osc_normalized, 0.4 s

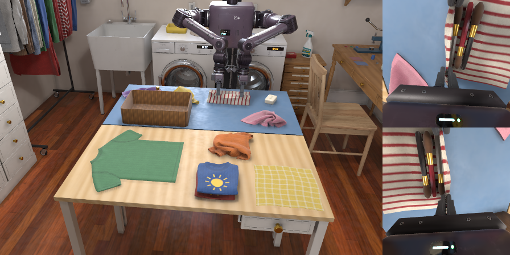R 530 -56 72, 17 0 -99, 99 1 17, 2. L 532 82 71, 17 0 -99, -99 -1 -17, 7. Base. Camera 2268 -43 870, -85 -8 -51, -10 99 0

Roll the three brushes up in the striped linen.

[-0.129, -0.001, 0.019, -0.003, -0.119, 0.000, 0.94, -0.128, 0.000, 0.019, 0.000, -0.122, -0.001, 0.90, 0.000, 0.000, 0.000]
